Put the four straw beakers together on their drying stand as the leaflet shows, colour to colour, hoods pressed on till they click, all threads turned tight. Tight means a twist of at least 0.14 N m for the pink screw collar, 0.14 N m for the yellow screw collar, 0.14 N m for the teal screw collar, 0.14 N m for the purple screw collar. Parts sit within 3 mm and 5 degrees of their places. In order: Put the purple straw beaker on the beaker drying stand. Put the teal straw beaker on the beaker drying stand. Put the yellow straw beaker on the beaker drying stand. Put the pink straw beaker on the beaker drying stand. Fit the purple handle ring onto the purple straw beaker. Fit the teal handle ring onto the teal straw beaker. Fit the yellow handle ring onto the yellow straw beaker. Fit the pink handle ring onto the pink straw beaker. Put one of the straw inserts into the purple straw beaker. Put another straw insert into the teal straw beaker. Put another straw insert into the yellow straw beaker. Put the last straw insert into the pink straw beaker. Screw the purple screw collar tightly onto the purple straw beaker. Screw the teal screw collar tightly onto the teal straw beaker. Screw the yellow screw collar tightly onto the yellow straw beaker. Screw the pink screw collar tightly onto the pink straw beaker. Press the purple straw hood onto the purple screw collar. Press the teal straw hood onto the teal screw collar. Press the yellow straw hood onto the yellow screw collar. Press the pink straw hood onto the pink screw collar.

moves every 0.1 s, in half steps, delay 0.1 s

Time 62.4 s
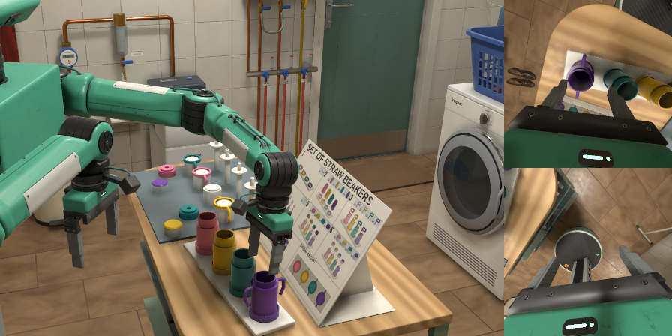C524 R431651497500600500471500404110e393611414 L508681538489599493446500584074e470624628

L463474610503484501500
L464484615504482503500
L463490613504480503500
L463494613503478501500
L462498616503478501500e468498610
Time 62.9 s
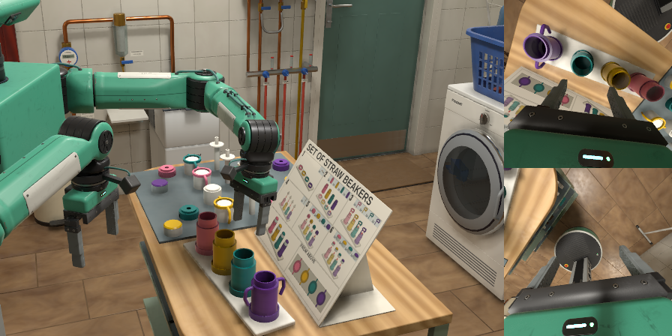C524 R431651497500600500471500404110e392611413 L500676563491599494435498576074e468622653

L463502613503476501500e462496607
Re504506500 L463504613504474500500e459498601
L464508612504474500500e451502599
L465506614504472500500
L464506612504470500500
